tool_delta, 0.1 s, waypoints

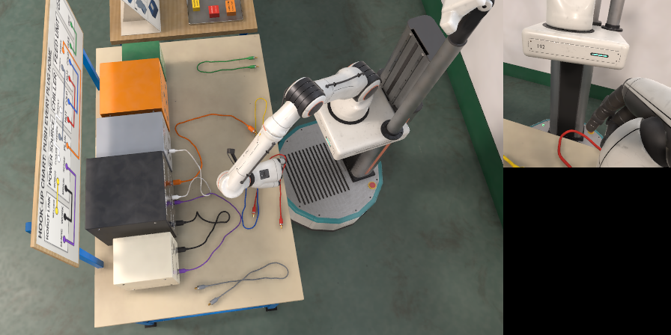R 111 1621 676, 8 87 49, 98 -16 12, 55, tips 21 14 176, 21 119 178, 9 62 105, -14 57 94, -31 55 85. Base. Camera 1683, 2 93 38, 100 -3 0

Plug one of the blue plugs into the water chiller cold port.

R508498509500500501499t500500500i501499500m500500500r500501499l501500499 B500500500
